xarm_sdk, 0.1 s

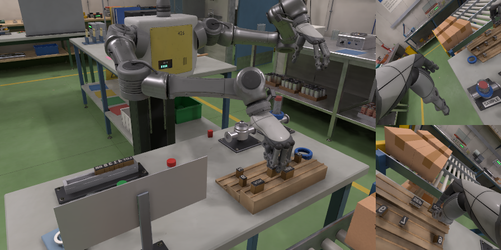R 846 -120 105, 0 0 -100, 100 -5 0, 4, tips 16 36 134, 17 65 135, 7 47 76, -11 44 67. L 599 312 272, 0 0 -100, -100 0 0, 104, tips 9 10 133, 25 -112 135, 7 -113 135, -11 -113 131. Base. Camera 1262 -680 548, -75 50 -44, 56 83 -1
right.set_servo_cartesian([845.6, -120.1, 105.1, 180.0, 0.1, 87.4])
right.set_gripper_position(32)
right.move_thumb(16.2, 35.9, 133.9)
right.move_index(17.1, 64.9, 135.0)
right.move_middle(6.8, 47.2, 75.5)
right.move_ring(-10.7, 43.6, 66.7)
left.set_servo_cartesian([598.6, 312.3, 272.0, 179.9, -0.1, -90.0])
left.set_gripper_position(850)
left.move_thumb(8.8, 9.9, 133.1)
left.move_index(24.9, -112.5, 134.8)
left.move_middle(6.5, -112.6, 135.3)
left.move_ring(-11.3, -113.2, 131.3)
base.move(0.0, 0.0, 0.0)

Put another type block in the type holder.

right.set_servo_cartesian([833.4, -137.0, 145.8, 180.1, 0.0, 87.4])
right.set_gripper_position(0)
right.move_thumb(17.4, 49.5, 129.7)
right.move_index(19.0, 52.4, 130.8)
right.move_middle(6.8, 47.2, 72.5)
right.move_ring(-10.7, 44.1, 63.7)
left.set_servo_cartesian([598.3, 312.4, 272.1, 179.9, 0.0, -90.0])
base.move(0.0, 0.1, 0.0)
